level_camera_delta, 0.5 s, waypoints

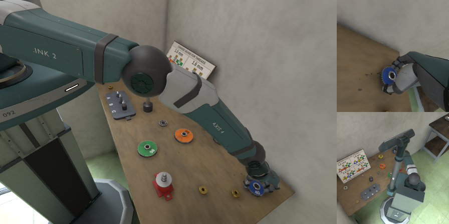R 370 556 270, 0 100 0, 100 0 -8, 52, tips 16 13 124, 24 80 125, 6 80 125. Base. Camera 571, 5 64 77, 100 -8 0

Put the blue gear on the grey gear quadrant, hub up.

R445464527500496499485t501516498i499491499m500491498 B500500500
